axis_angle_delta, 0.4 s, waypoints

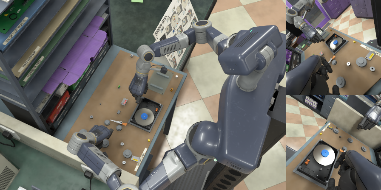R 421 -56 949, -12 -7 -99, 2 100 -7, 15, tips 17 26 107, 17 70 108, 6 44 74, -10 40 66, -21 39 59. L 469 247 984, 0 0 -100, 18 98 0, 21, tips 17 -21 107, 17 -72 108, 6 -44 74, -10 -41 66, -22 -39 59. Base. Camera 129 654 2359, 18 -45 -88, -91 -42 3

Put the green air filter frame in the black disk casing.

right position: 4.9 -0.9 -0.3; rotation: 0.37 -0.92 0.15 3.4; gripper: 1.8; thumb: 0.0 -0.1 0.0; index: 0.1 -0.3 -0.1; middle: 0.0 0.0 0.0; ring: 0.0 0.0 0.0; little: -0.1 0.0 0.0
left position: 0.0 0.0 0.0; gripper: 2.1; thumb: 0.0 -0.1 0.0; index: 0.0 0.0 0.0; middle: 0.0 0.0 0.0; ring: 0.0 0.0 0.0; little: 0.0 0.0 0.0
base: 0.0 0.0 0.0
